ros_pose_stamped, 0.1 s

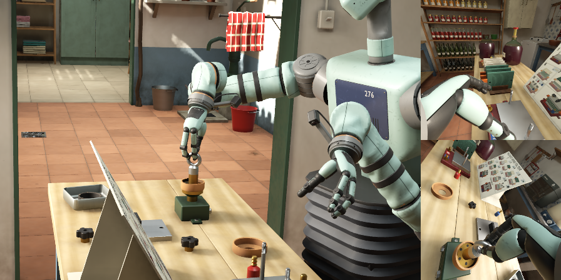R 545 -114 155, 0 0 -100, 83 56 0, 0, tips 11 32 104, 18 43 106, 2 48 105. L 574 376 191, 71 -7 -70, -10 -100 0, 81, tips 13 10 103, 18 -89 104, 3 -90 105. Base. Camera 1382 1291 571, -52 -83 -23, -85 52 5
right_pose: {position: {x: 0.5454, y: -0.1137, z: 0.1549}, orientation: {x: -0.471, y: -0.882, z: 0.000, w: 0.001}}
right_gripper: {position: 0.0004}
right_thumb: {thumb_x: 0.0113, thumb_y: 0.0324, thumb_z: 0.1037}
right_index: {index_x: 0.0177, index_y: 0.0427, index_z: 0.1056}
right_middle: {middle_x: 0.0021, middle_y: 0.0481, middle_z: 0.1047}
left_pose: {position: {x: 0.5744, y: 0.3756, z: 0.1910}, orientation: {x: 0.922, y: -0.045, z: 0.384, w: 0.019}}
left_gripper: {position: 0.0806}
left_thumb: {thumb_x: 0.0127, thumb_y: 0.0103, thumb_z: 0.1033}
left_index: {index_x: 0.0178, index_y: -0.0890, index_z: 0.1043}
left_middle: {middle_x: 0.0034, middle_y: -0.0895, middle_z: 0.1052}
base: {forward: 0.0000, left: 0.0000, turn_left: 0.000}

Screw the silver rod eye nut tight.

right_pose: {position: {x: 0.5447, y: -0.1145, z: 0.1576}, orientation: {x: -0.631, y: -0.776, z: 0.000, w: 0.001}}
right_gripper: {position: 0.0000}
right_thumb: {thumb_x: 0.0183, thumb_y: 0.0662, thumb_z: 0.0828}
right_index: {index_x: 0.0148, index_y: 0.0166, index_z: 0.0900}
right_middle: {middle_x: 0.0037, middle_y: 0.0363, middle_z: 0.0991}
left_pose: {position: {x: 0.5740, y: 0.3756, z: 0.1911}, orientation: {x: 0.922, y: -0.045, z: 0.384, w: 0.020}}
left_thumb: {thumb_x: 0.0127, thumb_y: 0.0102, thumb_z: 0.1033}
left_middle: {middle_x: 0.0034, middle_y: -0.0894, middle_z: 0.1053}
base: {forward: 0.0000, left: -0.0002, turn_left: 0.000}
